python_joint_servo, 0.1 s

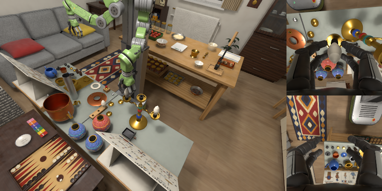R joints 70 -48 85 74 123 145 -42, 185 -482 281, 0 0 -100, -8 100 0, 65, tips 18 -40 146, 18 40 146, -18 40 146, -18 -40 146. L joints 23 -16 64 61 125 141 6, 451 358 249, 0 0 -100, 11 99 0, 31, tips 18 23 147, 18 -24 146, -18 -23 147, -18 23 146. Torso joints 834. Base. Camera 939 749 883, -61 -33 -72, -56 82 10
right.servo_j([1.223, -0.839, 1.488, 1.293, 2.142, 2.523, -0.730])
right.gripper.move(0.065)
right.move_thumb(0.018, -0.040, 0.146)
right.move_index(0.018, 0.040, 0.146)
right.move_middle(-0.018, 0.040, 0.146)
right.move_ring(-0.018, -0.040, 0.146)
left.servo_j([0.409, -0.280, 1.125, 1.061, 2.190, 2.457, 0.103])
left.gripper.move(0.031)
left.move_thumb(0.018, 0.023, 0.147)
left.move_index(0.018, -0.024, 0.146)
left.move_middle(-0.018, -0.023, 0.147)
left.move_ring(-0.018, 0.023, 0.146)
torso.move(0.834)
base.move(0.000, 0.000, 0.000)

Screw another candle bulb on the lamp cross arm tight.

right.move_index(0.018, 0.041, 0.146)
right.move_ring(-0.018, -0.040, 0.147)
left.servo_j([0.410, -0.237, 1.030, 1.146, 2.137, 2.527, 0.555])
